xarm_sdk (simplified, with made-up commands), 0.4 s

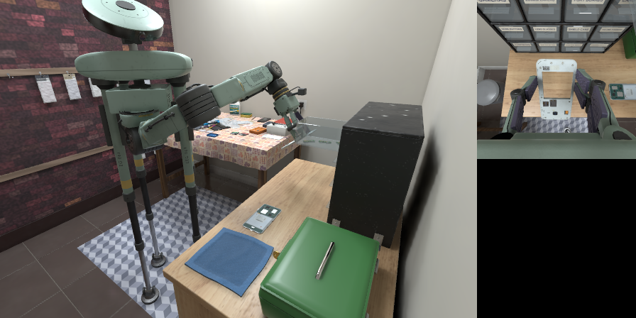R 344 577 201, 42 42 -80, 71 -71 0, 67. Camera 1114 205 451, -91 15 -39, 17 98 -1
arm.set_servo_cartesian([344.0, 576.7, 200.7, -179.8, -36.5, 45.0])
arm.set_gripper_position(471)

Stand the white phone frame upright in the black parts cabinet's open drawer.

arm.set_servo_cartesian([341.8, 564.9, 277.7, -179.9, -54.3, 44.8])
arm.set_gripper_position(445)
